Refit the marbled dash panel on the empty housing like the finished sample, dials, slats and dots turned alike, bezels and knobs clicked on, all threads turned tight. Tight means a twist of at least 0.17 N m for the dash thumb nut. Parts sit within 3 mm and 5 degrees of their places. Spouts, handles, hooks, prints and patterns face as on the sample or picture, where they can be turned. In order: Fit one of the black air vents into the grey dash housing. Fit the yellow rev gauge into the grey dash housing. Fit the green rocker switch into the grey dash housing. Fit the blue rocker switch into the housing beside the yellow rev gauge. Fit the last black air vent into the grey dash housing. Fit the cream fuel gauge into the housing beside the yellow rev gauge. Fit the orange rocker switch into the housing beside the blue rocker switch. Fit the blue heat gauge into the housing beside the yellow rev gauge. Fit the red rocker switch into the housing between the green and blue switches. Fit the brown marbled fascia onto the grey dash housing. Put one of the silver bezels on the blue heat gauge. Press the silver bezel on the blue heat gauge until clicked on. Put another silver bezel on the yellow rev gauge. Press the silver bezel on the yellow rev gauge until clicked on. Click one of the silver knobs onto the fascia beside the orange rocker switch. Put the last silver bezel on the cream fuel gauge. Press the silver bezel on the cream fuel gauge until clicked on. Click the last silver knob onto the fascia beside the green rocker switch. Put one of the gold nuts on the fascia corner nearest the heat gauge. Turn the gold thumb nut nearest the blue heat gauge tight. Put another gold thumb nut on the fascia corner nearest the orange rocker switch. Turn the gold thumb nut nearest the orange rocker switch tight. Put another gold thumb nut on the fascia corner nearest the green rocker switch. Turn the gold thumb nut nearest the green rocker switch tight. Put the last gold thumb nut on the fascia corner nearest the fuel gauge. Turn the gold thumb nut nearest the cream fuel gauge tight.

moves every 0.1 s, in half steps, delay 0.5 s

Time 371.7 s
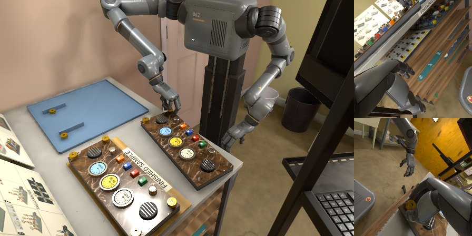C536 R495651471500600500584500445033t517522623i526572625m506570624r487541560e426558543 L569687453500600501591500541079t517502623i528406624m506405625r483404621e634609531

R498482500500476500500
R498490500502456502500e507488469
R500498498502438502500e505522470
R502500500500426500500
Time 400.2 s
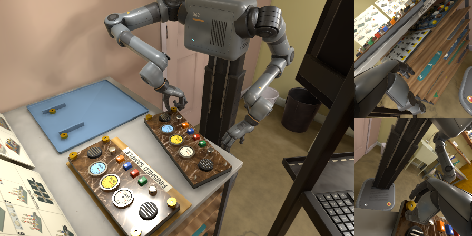C536 R500650474501600500594499533031t517523623i526570625m506571624r487540566e431577532 L569687453500600501591500541079t517502623i528406624m506405625r483404621e635609531

hold
hold
Re502510502
Re505542515
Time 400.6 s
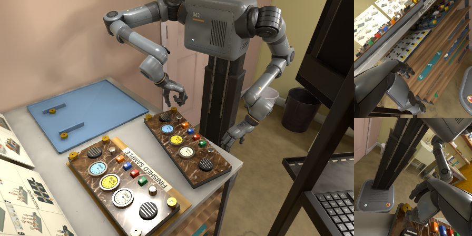C536 R500644474501600500594499533031t517523623i526570625m506571624r487540566e430574533 L569687453500600501591500541079t517502623i528406624m506405625r483404621e635609531

R500500500e513574523
R500500500500500502500e521586527
Re527586525
R500500500e536586524
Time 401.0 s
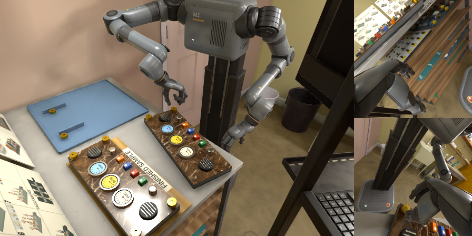C536 R500643474501600501594499533031t517523623i526570625m506571624r487540566e430573533 L569687453500600501591500541079t517502623i528406624m506405625r483404621e635609531

Re542586522
Re551584518
R498502500e558582515
R498502500500502500500e567578513
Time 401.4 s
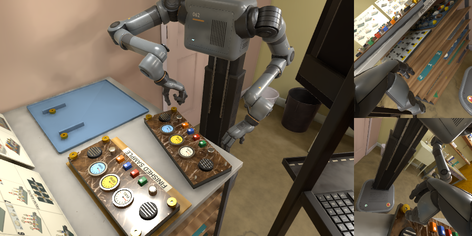C536 R500643474501600500594499534031t517523623i526570625m506571624r487540566e433586538 L569687453500600501591500541079t517502623i528406624m506405625r483404621e635609531

Re574572508
Re581566504
Re564546500
R500500500
